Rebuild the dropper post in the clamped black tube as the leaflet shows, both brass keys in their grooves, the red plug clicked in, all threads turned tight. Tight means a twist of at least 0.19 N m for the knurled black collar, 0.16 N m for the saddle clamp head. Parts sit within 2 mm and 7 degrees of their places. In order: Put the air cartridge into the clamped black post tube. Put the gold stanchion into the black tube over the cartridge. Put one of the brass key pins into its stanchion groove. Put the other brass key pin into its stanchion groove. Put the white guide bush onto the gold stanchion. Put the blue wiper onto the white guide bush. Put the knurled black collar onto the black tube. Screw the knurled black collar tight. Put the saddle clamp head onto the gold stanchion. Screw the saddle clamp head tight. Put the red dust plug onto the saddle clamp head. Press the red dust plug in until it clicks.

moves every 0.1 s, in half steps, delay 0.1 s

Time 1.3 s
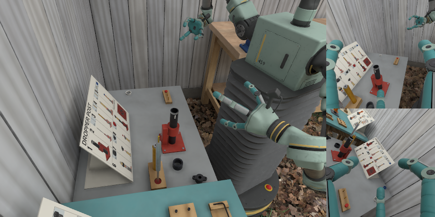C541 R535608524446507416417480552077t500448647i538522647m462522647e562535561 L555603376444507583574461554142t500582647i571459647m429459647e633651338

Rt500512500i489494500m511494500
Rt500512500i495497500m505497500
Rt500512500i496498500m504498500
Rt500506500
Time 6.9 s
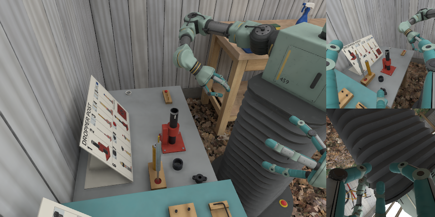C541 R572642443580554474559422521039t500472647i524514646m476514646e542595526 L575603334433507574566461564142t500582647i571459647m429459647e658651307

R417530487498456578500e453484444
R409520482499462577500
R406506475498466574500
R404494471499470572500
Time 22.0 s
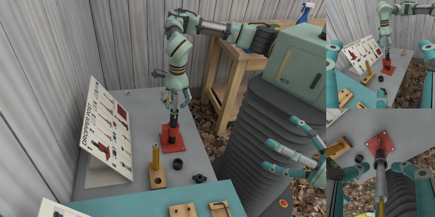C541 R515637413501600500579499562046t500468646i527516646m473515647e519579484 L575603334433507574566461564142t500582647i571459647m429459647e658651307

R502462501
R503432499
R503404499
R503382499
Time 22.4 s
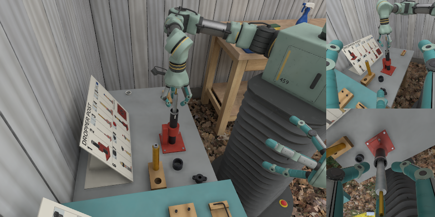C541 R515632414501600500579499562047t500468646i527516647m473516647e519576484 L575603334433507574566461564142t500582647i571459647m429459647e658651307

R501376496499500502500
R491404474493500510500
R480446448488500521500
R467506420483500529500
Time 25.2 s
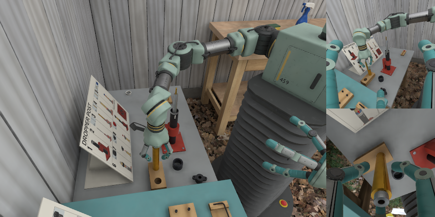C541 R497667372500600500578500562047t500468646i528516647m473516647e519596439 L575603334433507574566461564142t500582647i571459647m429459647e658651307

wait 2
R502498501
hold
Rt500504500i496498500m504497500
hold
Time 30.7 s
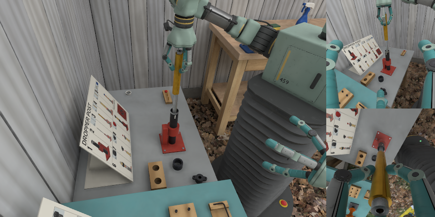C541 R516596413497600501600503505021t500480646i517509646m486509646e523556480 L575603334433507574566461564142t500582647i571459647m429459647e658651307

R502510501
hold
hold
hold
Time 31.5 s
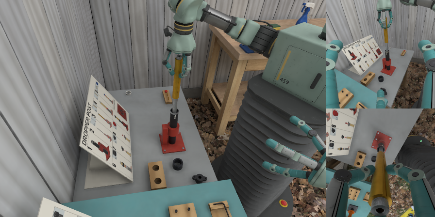C541 R516600413497600501600503505021t500480646i517509646m486508646e523559481 L575603334433507574566461564142t500582647i571459647m429459647e658651307

R502592501
R502586501
R502568501
R504546501
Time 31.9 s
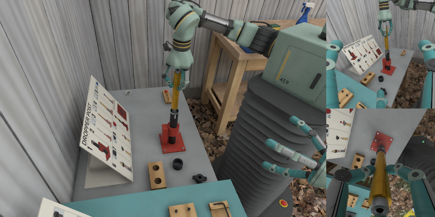C541 R516615413497600501600503505021t500480646i517509646m485508646e520568482 L575603334433507574566461564142t500582647i571459647m429459647e658651307

R503526502
hold
R502502501
hold
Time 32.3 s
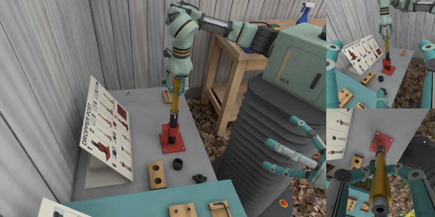C541 R516620413497600501600503505021t500480646i517509646m485508646e520572483 L575603334433507574566461564142t500582647i571459647m429459647e658651307

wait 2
R502512501502500501500
R502532501
R503560499
R503576499
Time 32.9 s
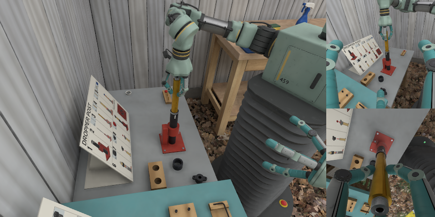C541 R516622413497600501600503505021t500480646i517509646m485508646e519572482 L575603334433507574566461564142t500582647i571459647m429459647e658651307

R502572501
R503556502
R503532502500500500500
hold
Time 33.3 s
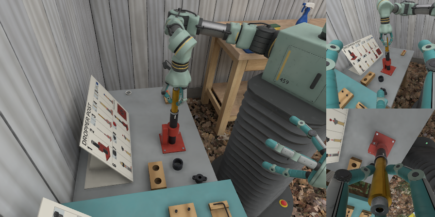C541 R516634413497600502600503505021t500480646i517509646m485508646e519579483 L575603334433507574566461564142t500582647i571459647m429459647e658651307

hold
hold
R502500501i484492492m514491493
hold
Rt500494499i504502499m497502499
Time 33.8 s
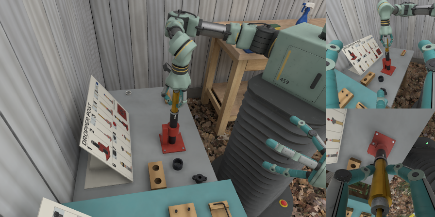C541 R516635413497600502600503505021t500480646i517510646m485508646e518580483 L575603334433507574566461564142t500582647i571459647m429459647e658651307

Rt500496498m493504502
Rt500495498m492505503
Rt500495500i505502500m492505503
R502498501t500497502i504502501m492505502
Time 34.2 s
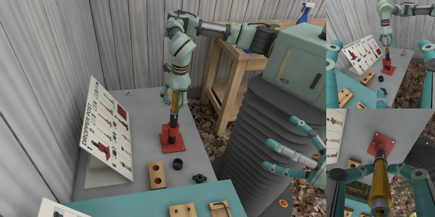C541 R516636413497600502600503505032t500475644i521511645m479512648e518580483 L575603334433507574566461564142t500582647i571459647m429459647e658651307

Ri502502501m493504501
Ri500501501m493504501
Rt500501501m493504501
Rm493504501
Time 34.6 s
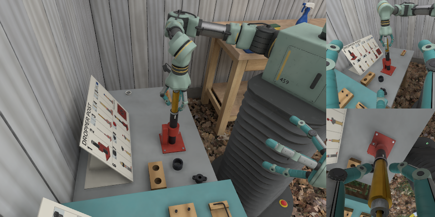C541 R516636413497600502600503505042t500473646i523513646m471517650e518580483 L575603334433507574566461564142t500582647i571459647m429459647e658651307

Rm494504500
Rm494503499
Rm495503499
Rm494503499
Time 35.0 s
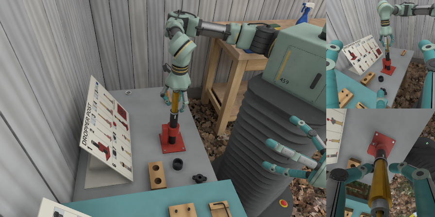C541 R516636413497600502600503505047t500474647i523513646m463521650e518580483 L575603334433507574566461564142t500582647i571459647m429459647e658651307

Rm493504500
R502494501m489507499
R502480501m489507498
R502458501m490506498
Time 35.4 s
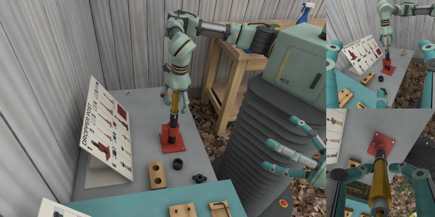C541 R516636413497600502600503505053t500474647i523513646m456526649e518580483 L575603334433507574566461564142t500582647i571459647m429459647e658651307

R503424499499500497500m493504498
R503394499
R503370502498500496500
R504368512497498501500
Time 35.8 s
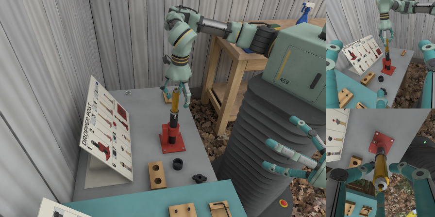C541 R516624413498600501600502505061t500474647i523513646m446532647e519575482 L575603334433507574566461564142t500582647i571459647m429459647e658651307

R504408551496490509500
R504462597498480521500
R503516635500472529500
R503550652501470534500
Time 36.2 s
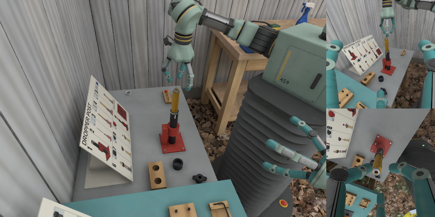C541 R516611419494600500599506509061t500474647i523513646m445532647e522567488 L575603334433507574566461564142t500582647i571459647m429459647e658651307

R503570649503468531500
R504580640505468528500
R503588628509470523500
R504594619510472517500
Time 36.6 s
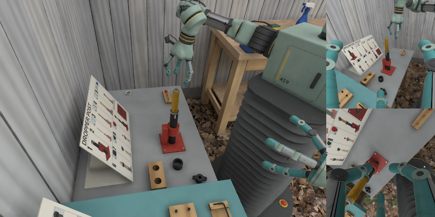C541 R515622445476597498593524528061t500474647i523513646m445532647e532575512 L575603334433507574566461564142t500582647i571459647m429459647e658651307

R503598606512472511500
R504602597513474506500
R503604589513474502500
R502608583514476500500
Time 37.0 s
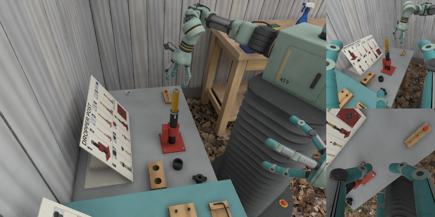C541 R515638462470595500586527544061t500474647i523513646m445532647e545585529 L575603334433507574566461564142t500582647i571459647m429459647e658651307

R502608579514476497500
R501608578514476497500
R501606578514476497500
R501606578514476497500e543512526
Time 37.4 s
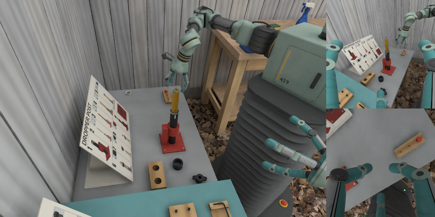C541 R515656474471596503579522557061t500474647i523513646m445532647e555590537 L575603334433507574566461564142t500582647i571459647m429459647e658651307

R502604576512476496500e533510520
R502598572512478496500e524510514
R503582560509482497500
R503562546508486498500
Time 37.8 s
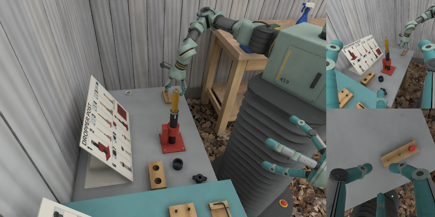C541 R515673486473596506572516568061t500474647i523513646m445532647e561592541 L575603334433507574566461564142t500582647i571459647m429459647e658651307

R503536528
R503516514
hold
hold
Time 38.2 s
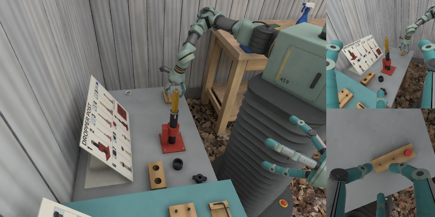C541 R515679491473596507568514572061t500474647i523513646m445532647e563592542 L575603334433507574566461564142t500582647i571459647m429459647e658651307

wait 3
R501496498
hold
hold
R501508498
R501522498
R501540498500498500500
R502550497
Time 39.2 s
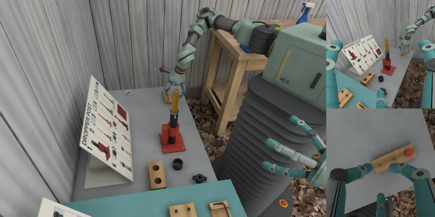C541 R515680491473596507569514571061t500474647i523513646m445532647e562592541 L575603334433507574566461564142t500582647i571459647m429459647e658651307

R501546498
R503538499
R503522499
hold
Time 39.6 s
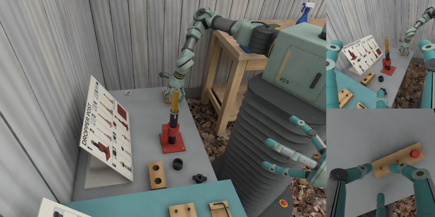C541 R514688491473596507568514572061t500474647i523513646m445532647e557593539 L575603334433507574566461564142t500582647i571459647m429459647e658651307

hold
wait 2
R503496502
hold
hold
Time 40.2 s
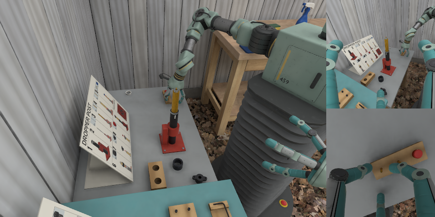C541 R514690490473596507568514572061t500474647i523513646m445532647e556593538 L575603334433507574566461564142t500582647i571459647m429459647e658651307

hold
Rt500509500i494496501
Rt500509502
Rt500510501i493496501
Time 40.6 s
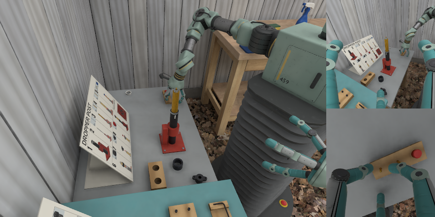C541 R515690491473596507568514572056t500478647i521512647m445532647e557593538 L575603334433507574566461564142t500582647i571459647m429459647e658651307

Rt500510499i493497501
Ri492496500
Ri493496499
hold
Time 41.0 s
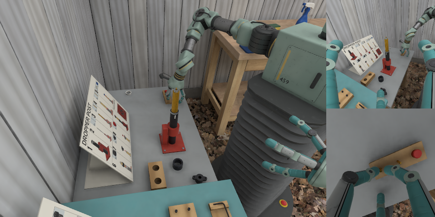C541 R515690491473596507568514572043t500489647i512507648m445532647e557593538 L575603334433507574566461564142t500582647i571459647m429459647e658651307

hold
R503498499i498499499
Ri497498499
Ri496497499
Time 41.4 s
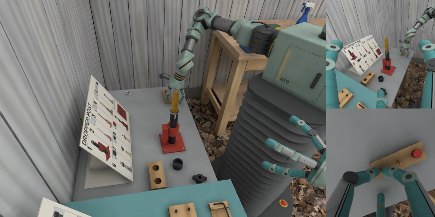C541 R515690491473596507568514572040t500490646i509506647m445532647e557593538 L575603334433507574566461564142t500582647i571459647m429459647e658651307

Rt500501501
Ri496497498
Rt500502500i497497497
R502488501t500503499i498497497e499494502
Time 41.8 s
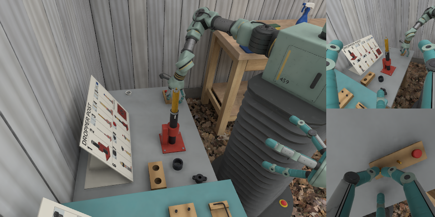C541 R515690491473596507568514572039t500489648i508505647m445532647e557593538 L575603334433507574566461564142t500582647i571459647m429459647e658651307

R502474501t500504497i500498497e507492507
R506452492498504499500e514490512
R510432478495510497500e515492510
R518410452491520496500
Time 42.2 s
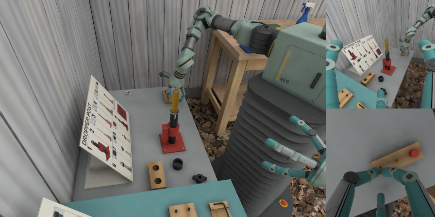C541 R515686490473596507569514571039t500491646i509505645m445532647e558592539 L575603334433507574566461564142t500582647i571459647m429459647e658651307

R525394430487532494500
R533382409486542493500
R537376399485546490500
R537372395486548488500
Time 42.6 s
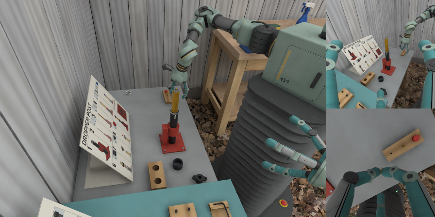C541 R519670479477597504580516557039t500491646i509505645m445532647e558591539 L575603334433507574566461564142t500582647i571459647m429459647e658651307

R537370395486548488500
R537370395487550487500
R539370396487550487500
R536370394487550487500
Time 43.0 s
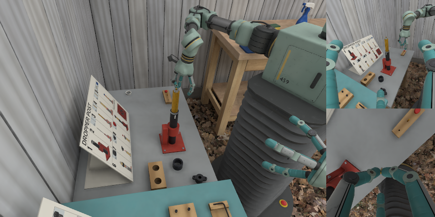C541 R524650463485599502593514533039t500491646i509505645m445532647e548588532 L575603334433507574566461564142t500582647i571459647m429459647e658651307

R531370393489550488500
R517372389490550486500e419440392
R499376388493552486500e425430382
R472382387495552487500
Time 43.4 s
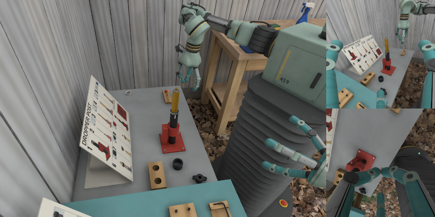C541 R528630446492600499600508505039t500491646i509505645m445532647e535582518 L575603334433507574566461564142t500582647i571459647m429459647e658651307

R448390388498552489500
R433414392500550490500
R429446401500544493500
R442498425502534494500
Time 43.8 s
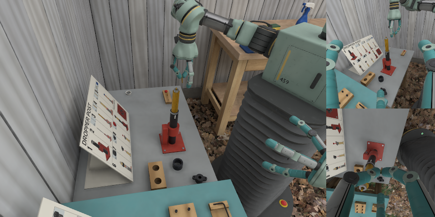C541 R520613428498600499597501477039t500491646i509505645m445532647e525571499 L575603334433507574566461564142t500582647i571459647m429459647e658651307

R464552454499520497500
R486592478
R497608493
R502600497
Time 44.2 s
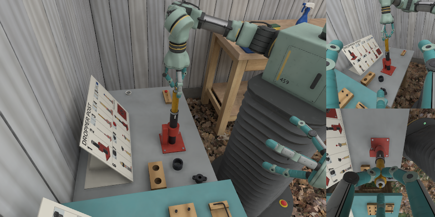C541 R514621420501600500594499465039t500491646i509505645m445532647e521572489 L575603334433507574566461564142t500582647i571459647m429459647e658651307

R504582498
R504558498
hold
hold
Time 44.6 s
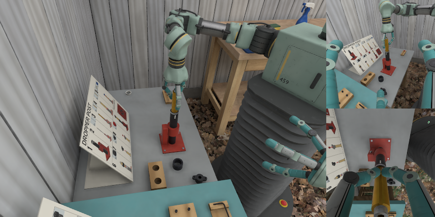C541 R514634419500600500594499465039t500491646i509505645m445532647e520581489 L575603334433507574566461564142t500582647i571459647m429459647e658651307

hold
hold
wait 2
R501502496
R500504490502502501500
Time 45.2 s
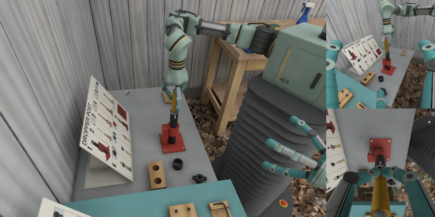C541 R514635419500600499594499465039t500491646i509505645m445532647e520582490 L575603334433507574566461564142t500582647i571459647m429459647e658651307

R499508487
R499510487
R500514490
R502516494
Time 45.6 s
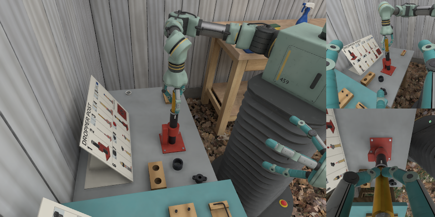C541 R514636418500600500594500465039t500491646i509505645m445532647e520582488 L575603334433507574566461564142t500582647i571459647m429459647e658651307

R507516497
R508514498
R508510498
hold
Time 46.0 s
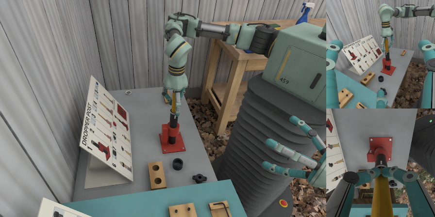C541 R514639417500600500593500464039t500491646i509505645m445532647e519584487 L575603334433507574566461564142t500582647i571459647m429459647e658651307

hold
hold
Rt500491500i507504500
Rt500492498i506504499
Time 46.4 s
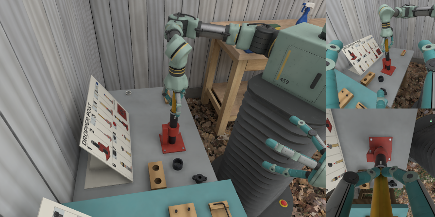C541 R515640417500600500593500465040t500490646i509505645m445532647e519584487 L575603334433507574566461564142t500582647i571459647m429459647e658651307

Rt500492498i506504499
Rt500496500i504503501
Rt500499502i501501502
Rt500501502i500500502
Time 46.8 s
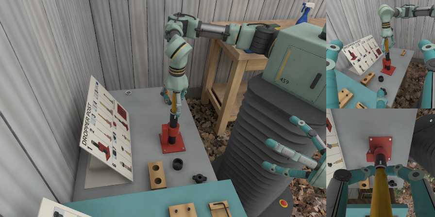C541 R515640416500600500594500465051t500481645i516509645m445532647e519584487 L575603334433507574566461564142t500582647i571459647m429459647e658651307

hold
Ri499499501
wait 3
R503480499
R503460495
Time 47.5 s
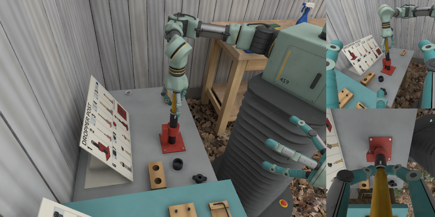C541 R515640416500600500593500465049t500483646i515509647m445532647e519584487 L575603334433507574566461564142t500582647i571459647m429459647e658651307

R503424495
R503394495
R504366498
R504356505500498500500
